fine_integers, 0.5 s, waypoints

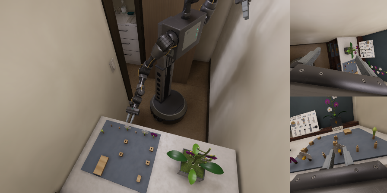R 147 -770 69, 47 -87 -13, -88 -47 0, 27. L 459 -58 731, 56 -31 -77, 8 -90 43, 110. Base. Camera 656 -996 1096, -46 39 -80, 70 71 -6
14669,-76986,6910,16821,-10079,14720,2704,45880,-5752,73110,26150,2899,7736,11000,0,0,0

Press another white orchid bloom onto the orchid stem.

16386,-79933,5420,16791,-10236,14517,2704,45891,-5741,73105,26149,2899,7735,11000,2,-1,4
